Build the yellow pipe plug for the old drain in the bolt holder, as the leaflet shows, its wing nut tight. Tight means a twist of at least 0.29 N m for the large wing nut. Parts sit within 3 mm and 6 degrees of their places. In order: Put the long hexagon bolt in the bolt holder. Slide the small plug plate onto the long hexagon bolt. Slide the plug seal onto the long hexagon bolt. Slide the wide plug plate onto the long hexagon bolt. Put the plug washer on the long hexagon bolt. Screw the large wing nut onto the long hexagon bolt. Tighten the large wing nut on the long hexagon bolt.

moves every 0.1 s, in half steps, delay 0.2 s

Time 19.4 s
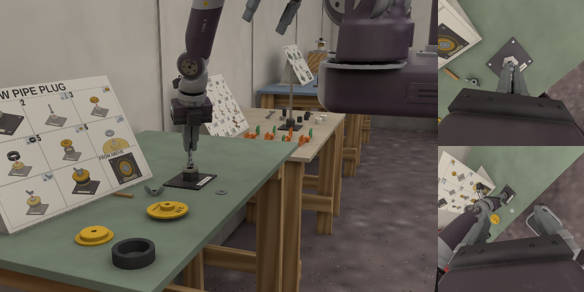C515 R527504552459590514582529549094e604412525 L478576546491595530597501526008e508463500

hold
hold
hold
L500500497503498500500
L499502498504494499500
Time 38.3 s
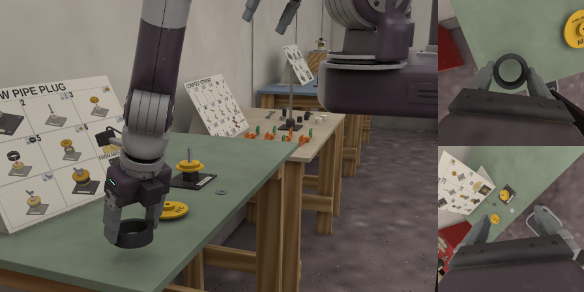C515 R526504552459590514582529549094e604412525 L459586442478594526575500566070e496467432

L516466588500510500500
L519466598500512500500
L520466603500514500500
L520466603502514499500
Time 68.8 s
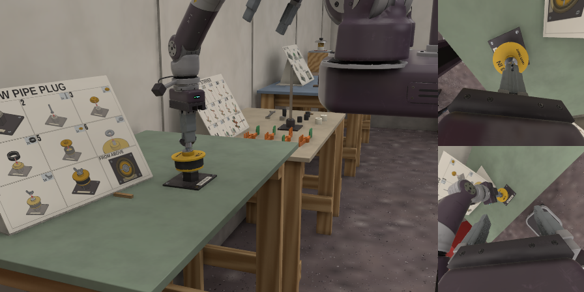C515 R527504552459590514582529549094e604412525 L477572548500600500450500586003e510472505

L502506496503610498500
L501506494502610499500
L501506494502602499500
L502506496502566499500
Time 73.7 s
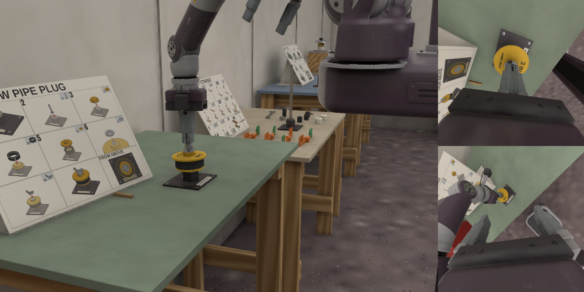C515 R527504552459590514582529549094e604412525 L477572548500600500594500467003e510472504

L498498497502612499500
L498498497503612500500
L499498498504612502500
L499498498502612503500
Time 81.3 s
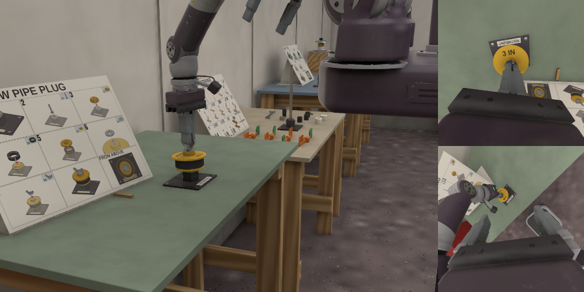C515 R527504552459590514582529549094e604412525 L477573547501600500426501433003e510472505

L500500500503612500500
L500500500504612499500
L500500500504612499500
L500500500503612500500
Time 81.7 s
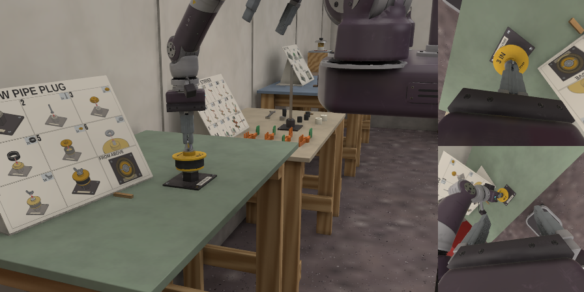C515 R527504552459590514582529549094e604412525 L477573547501600499402501519003e510473505

L502500499504612502500
L500500497506612501500
L499500498504612499500
L499500498503612500500
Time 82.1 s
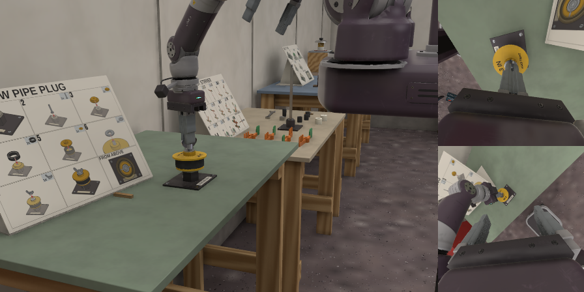C515 R527504552459590514582529549094e604412525 L477573547500600500438501579003e510473505

L500500497503612500500
L500498497503614500500
L499498498503604500500
L499498498501566502500
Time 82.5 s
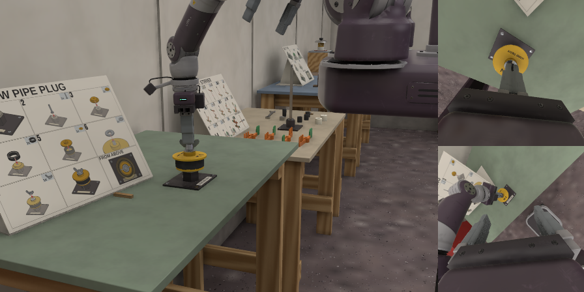C515 R527504552459590514582529549094e604412525 L477573547501600500516500599003e510473505

L499498498501526502500
hold
hold
L499498498501496502540
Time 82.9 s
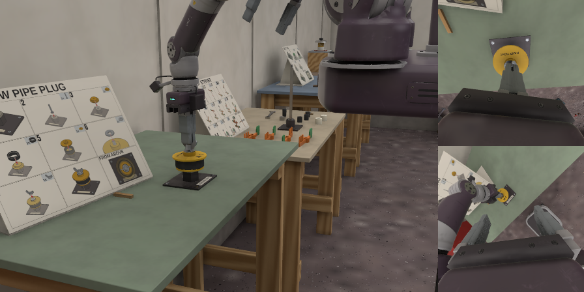C515 R527504552459590514582529549094e604412525 L477573547501600499561500579003e510473505

L499498498501492502540
L500500497501486502540
L502498496498474501518
L503498498498442501500
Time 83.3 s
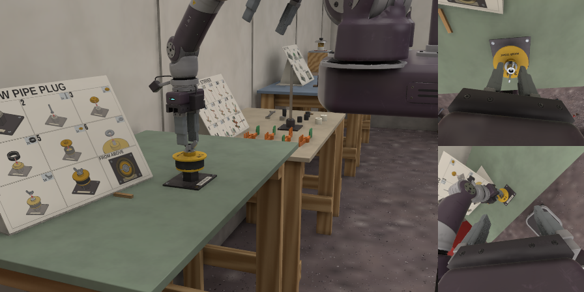C515 R527504552459590514582529549094e604412525 L477573547500600500559500580043e510473505

L502496499498408501500
L502498499498394501500
L500498497498392501500
L500498497498390501500
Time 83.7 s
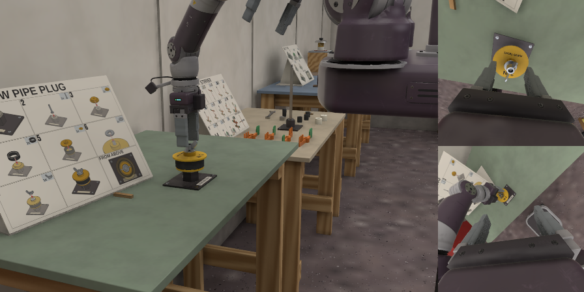C515 R527504552459590514582529549094e605412525 L477573547500600500522500598061e510473505

L500498497497390500500
L503498498497390500500
L503498498497390500500
L502498499498390501500
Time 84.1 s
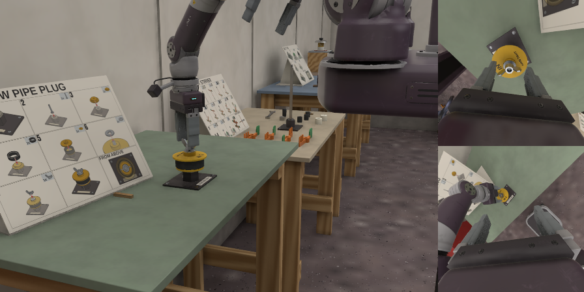C515 R527504552459590514582529549094e605412525 L477573547500600500446500584061e510473504

L500500497496390501500
L502498496497392500500
L502498499498390501500
L502498499498390501500
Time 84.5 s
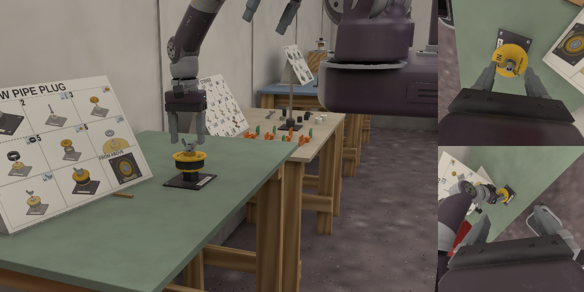C515 R527504552459590514582529549094e605412525 L477573547500600500402500519061e510473504

L502498496497392500500
L500498497497392500500
L502498499498390501500
L502498499498390501500
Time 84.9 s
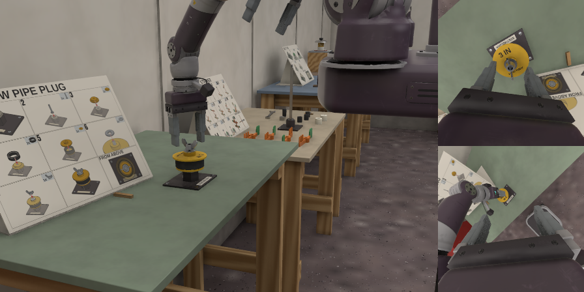C515 R527504552459590514582529549094e605412525 L477573547500600500418500442061e510473504

L500498497498390501500
L500498497498390501500
L502498499498390501500
L502498499497390500500
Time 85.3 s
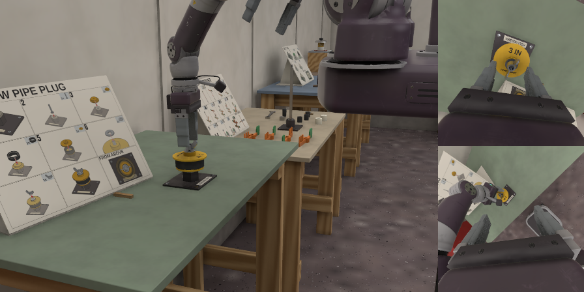C515 R527504552459590514582529549094e605412525 L477573547500600500485500401061e510473504

L500498497497390500500
L500498497498390501500
L503498498498392501500
L503498498498390501500
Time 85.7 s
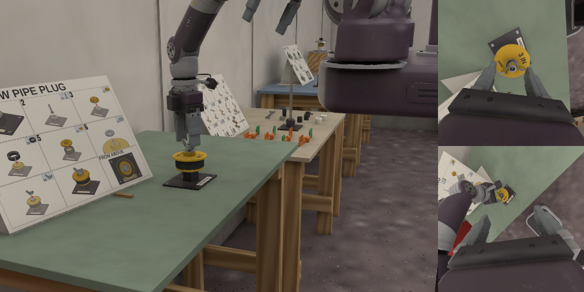C515 R527504552459590514582529549094e604412525 L477573547500600500569500427061e510473504

L500498497498390501460
L500498497498390501460
L500498497497398500460
L502498499497436500478
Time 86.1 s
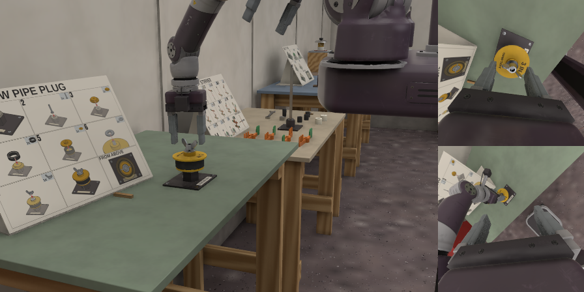C515 R527504552459590514582529549094e605412525 L477573547500600500599500490052e510473504

L502498499498484501500
Re500500500 L503498498501542502500e498492504
L502498496503588500500
L500498497503608500500
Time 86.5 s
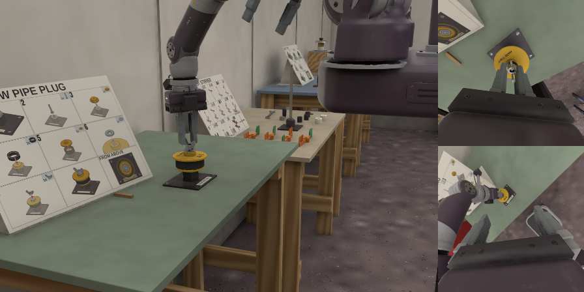C515 R527504552459590514582529549094e605412525 L477573547500600500595500533021e510473505

L499498498502612499500
L499498498502614499500
L499498496503612500500
L499498496503612500500
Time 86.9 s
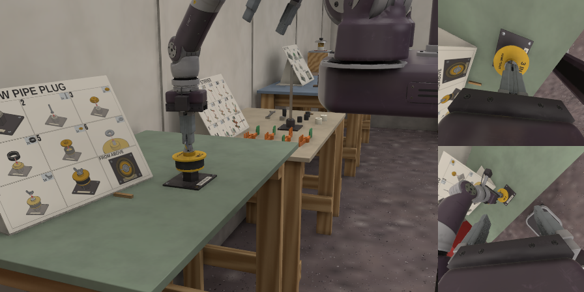C515 R527504552459590514582529549094e604412525 L477573548500600500594500466003e510472505

L498500497503614500500
L498500497503614500500
L498500497503612500500
L499500498501610502500
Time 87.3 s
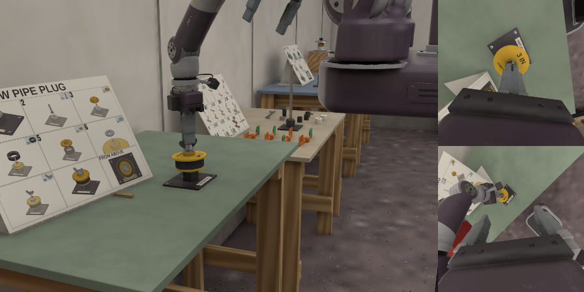C515 R527504552459590514582529549094e604412525 L477573547501600500539500408003e510472505

L497500500501610502500
L497500500504614502500
L497500500504614502500
L497500500504612502500
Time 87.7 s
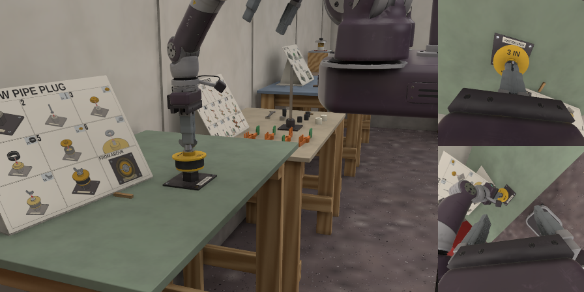C515 R527504552459590514582529549094e604412525 L477573547501600500460500408003e510473505

L498500501503612500500
L498500501503614500500
L500500500504612502500
L500500500506612501500
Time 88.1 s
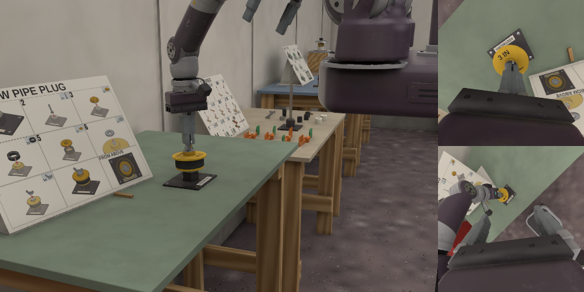C515 R527504552459590514582529549094e604412525 L477573547501600499405501468003e510473505

L500500500504612499500
L500500500503612500500
L500500500503612500500
L499500498503612500500
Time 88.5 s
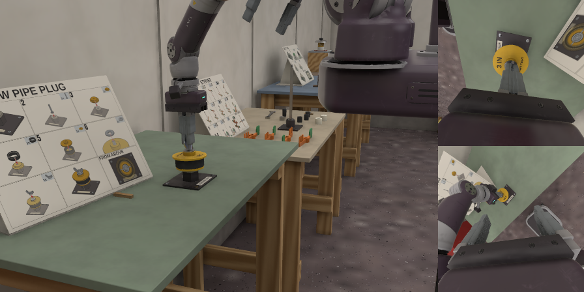C515 R527504552459590514582529549094e604412525 L477573547501600500412501548003e510473505

L500500497504612499500
L500498497504612499500
L500498497503612500500
L499498498503612500500
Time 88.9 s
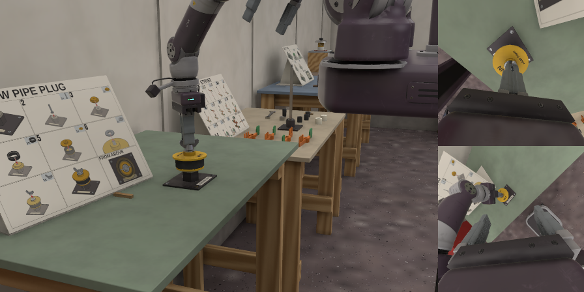C515 R527504552459590514582529549094e604412525 L477573547501600500485500599003e510473504

L499498498503606500500
L500498497503566500500
L500498497501526502500
L499498498501504502500
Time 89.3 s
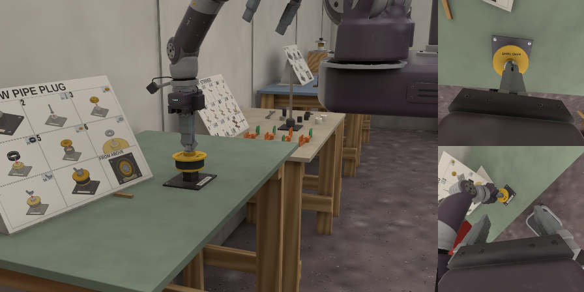C515 R527504552459590514582529549094e604412525 L477574547501600499552500585003e510474505

hold
L499498498501498502540
L499498498501496502540
L500498497500494500540
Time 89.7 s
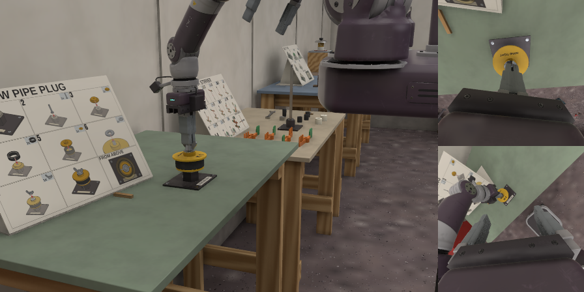C515 R527504552459590514582529549094e604412525 L477574547501600500562500579003e510473505

L503498498500486500500
L503498498498474501500
L503498498498442501500
L500498497498410501500
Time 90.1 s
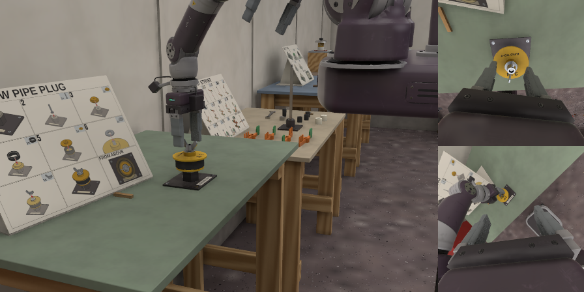C515 R527504552459590514582529549094e604412525 L477574547501600500557500582061e510473504

L500498497498394501500
L500498497498390501500
L502498499498388501500
L502498499497392500500
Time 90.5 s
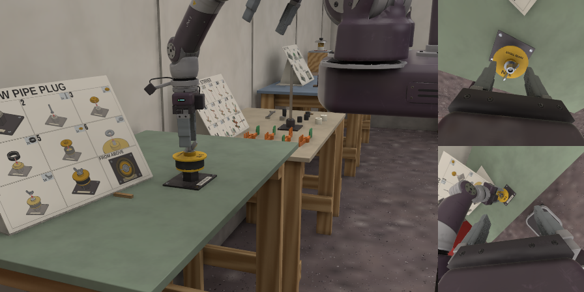C515 R527504552459590514582529549094e604412525 L477573547500600500504500600061e510473504

L503498498497392500500
L502500496496390501500
L500500497496390501500
L500498497498390501500
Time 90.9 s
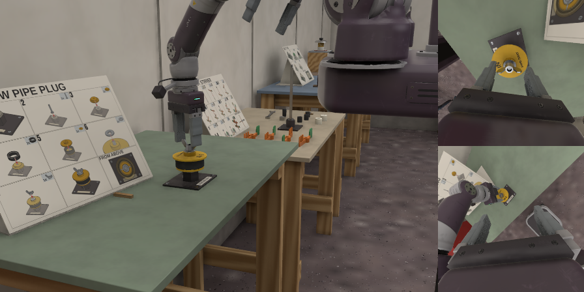C515 R527504552459590514582529549094e605412525 L477573547500600500430500571061e510473504

L500498497498392501500
L503498498498390501500
L503498498497390500500
L502498499497390500500
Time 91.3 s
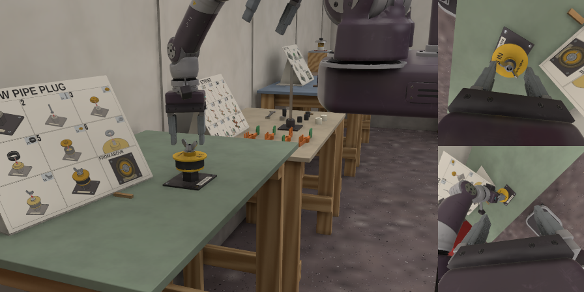C515 R527504552459590514582529549094e604412525 L477574547500600500400500499061e510473504

L499498498498392501500
Re498500501 L500498497498390501500e497492502
L502498496498390501500
L503498498498390501500
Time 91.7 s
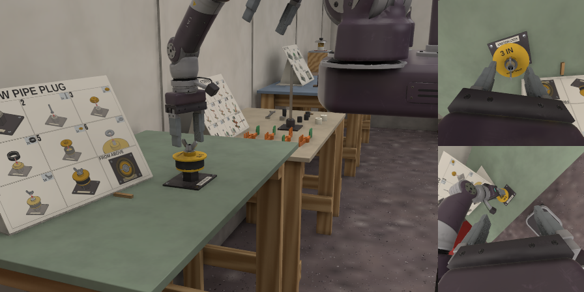C515 R527504552459590514582529549094e604412525 L477574548500600500432500427061e510474504

L502496499498390501500
L502496499498390501500
L500498497498390501500
L500498497498390501500
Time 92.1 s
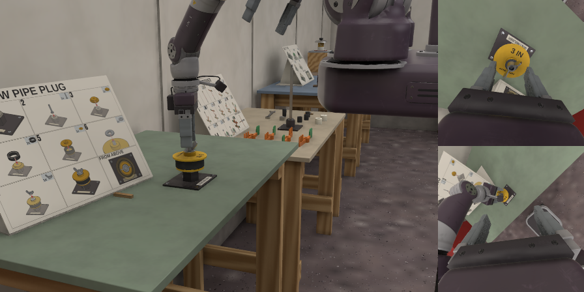C515 R527504552459590514582529549094e605412525 L477574547500600500505500400061e510472505

L499498498497390500500
L502498499497390500500
L503500498498392501500
L503498498498390501460
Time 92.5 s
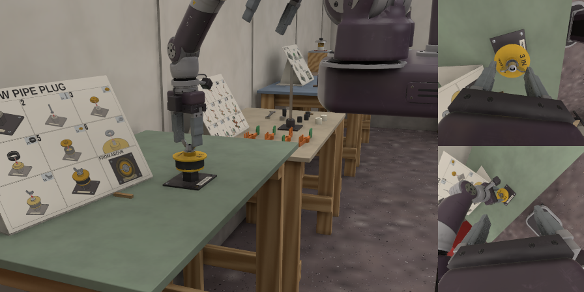C515 R527504552459590514582529549094e604412525 L477573547500600500576500435061e510473505

L500498497498390501460
L500498497498398501460
L502498496498436501469
L502498499498484501500
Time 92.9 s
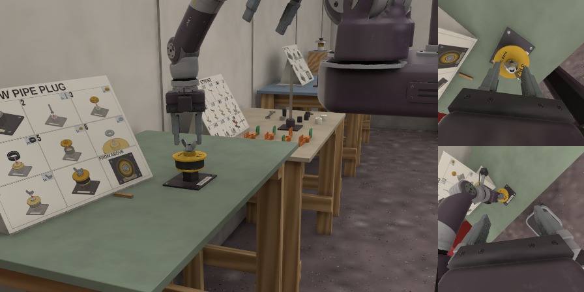C515 R527504552459590514582529549094e605412525 L477573547500600500600500510031e510473505

L502498499500542500500
L502498499503588500500
L500498497504608499500
L500498497503612500500
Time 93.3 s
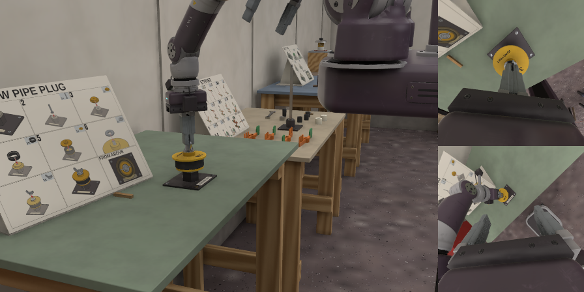C515 R527504552459590514582529549094e604412525 L477574547500600500597500525003e510473505

L499498498503612500500
L499498498503612500500
L498498497503612500500
L498498497503612500500
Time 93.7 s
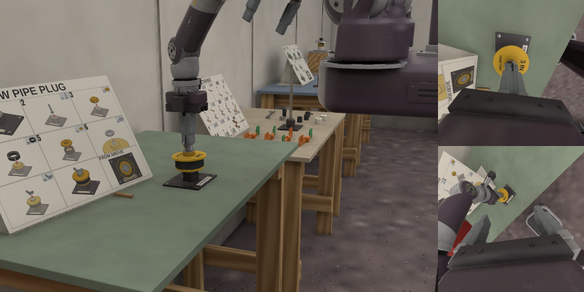C515 R527504552459590514582529549094e604412525 L477574547500600500585500448003e510473505

L498498497501612502500
L499498498501612502500
L499498498502612503500
L497498500504614502500
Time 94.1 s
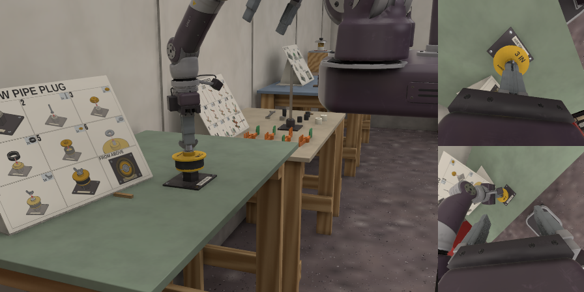C515 R527504552459590514582529549094e604412525 L477574547501600500520500402003e510473504

L497500500503612500500
L497500500503610500500
L497500500504612502500
L497500500504612502500
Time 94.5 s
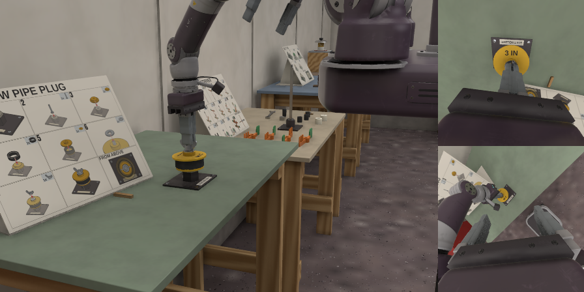C515 R527504552459590514582529549094e604412525 L477574547501600500441500419003e510473505

L498500501504614502500
L498500501504612502500
L500500500504614499500
L500498500504610499500
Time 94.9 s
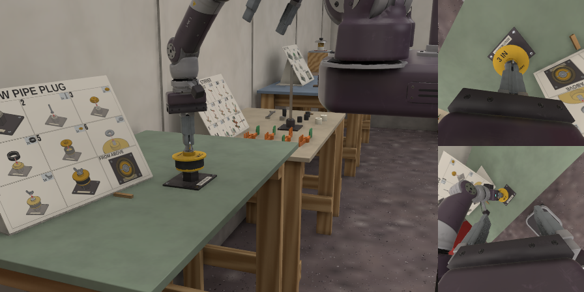C515 R527504552459590514582529549094e604412525 L477574547501600499401501487003e510473505

L500498500503612500500
L500498500503612500500
L499498498504612499500
L500498497504612499500
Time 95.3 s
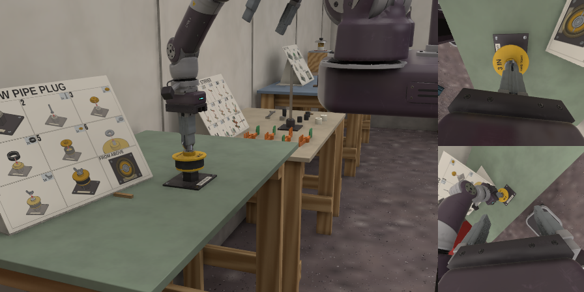C515 R527504552459590514582529549094e604412525 L477574547501600499424501564003e510474505

L500498497504612502500
L500498497504614502500
L499498498503612500500
L499498498503604500500
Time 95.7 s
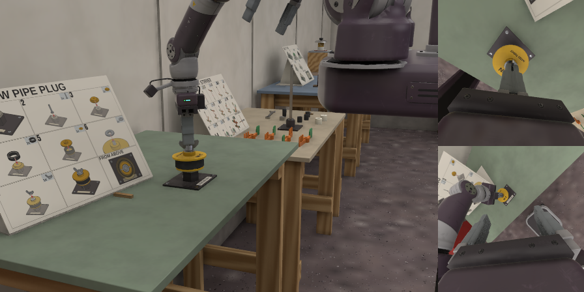C515 R527504552459590514582529549094e604412525 L477574547501600500495500600003e510474504

L499498498503568500500
hold
L499498498501504502500
hold
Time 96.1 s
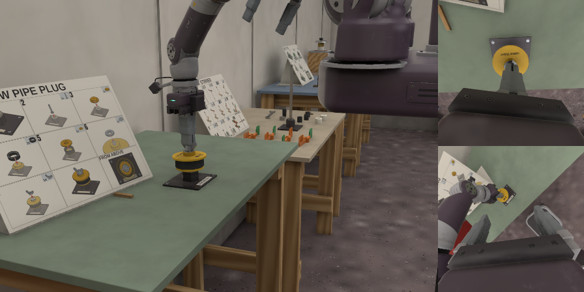C515 R527504552459590514582529549094e604412525 L477574547501600500560500580003e510474504

L499498498500498503540
L499498498500496503540
L500498497501492502540
L502500496500486500525
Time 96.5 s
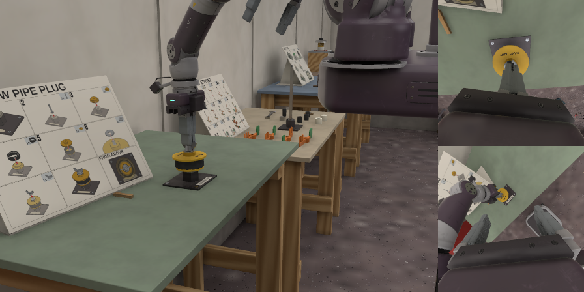C515 R527504552459590514582529549094e604412525 L477574547501600499561500579005e510474504

L502498496500472500500
L502498499498440501500
L502498499498406501500
L502498499498390501500
